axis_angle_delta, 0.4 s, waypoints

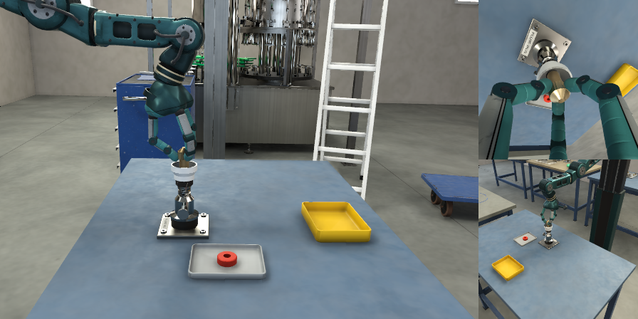R 644 -78 175, 26 -2 -97, 96 -8 26, 20, tips 0 -18 150, 16 9 151, -16 9 151. Base. Camera 636 -930 416, 14 95 -28, 99 -14 3

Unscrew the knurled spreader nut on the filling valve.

position: 0.2 -0.1 0.3; rotation: -0.01 -0.01 1.00 53.8; gripper: 4.0; thumb: 0.0 3.8 -2.9; index: -4.4 -2.5 -4.7; middle: 4.5 -2.6 -4.9
base: 0.0 0.0 0.0
